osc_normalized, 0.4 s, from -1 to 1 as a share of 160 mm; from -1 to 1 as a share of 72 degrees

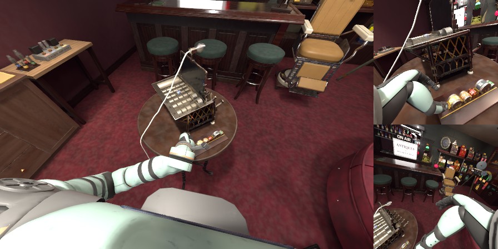R 306 -151 666, 27 40 -87, 82 -57 0, 81, tips 13 -10 103, 18 89 104, 3 90 105. L 364 42 74, 38 -43 -82, -76 -66 0, 19, tips 13 -18 105, 13 -61 105, 5 -37 63. Base. Head 11 52. Camera 69 14 588, 60 12 -79, 19 -98 0

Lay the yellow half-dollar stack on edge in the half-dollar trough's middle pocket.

[-0.002, -0.001, 0.000, 0.000, 0.000, 0.000, -1.00, 0.000, 0.000, 0.000, 0.000, 0.000, 0.000, 0.000, 0.000, 0.000, 0.019, -0.024, -0.037, 0.000, 0.000, 0.000, 0.53, 0.000, 0.000, 0.000, 0.000, 0.000, 0.000, 0.000, 0.000, 0.000, 0.000, 0.000, 0.000, 0.000, 0.000]
